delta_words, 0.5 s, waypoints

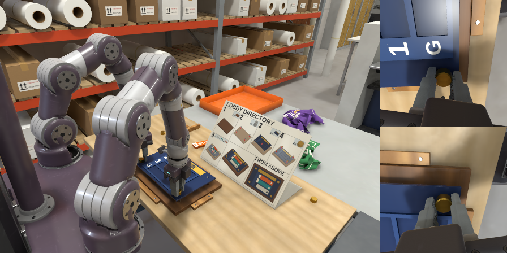R -31 645 720, 0 100 0, -59 0 -81, 24. L -197 646 914, 0 100 1, -89 0 -45, 24. Base. Camera 714, 1 47 88, 100 -2 0

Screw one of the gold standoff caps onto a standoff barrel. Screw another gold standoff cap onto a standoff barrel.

R right 1 down 2 away 1 cw 61 close 24 L right 2 down 1 near 1 cw 54 close 24 B499499500
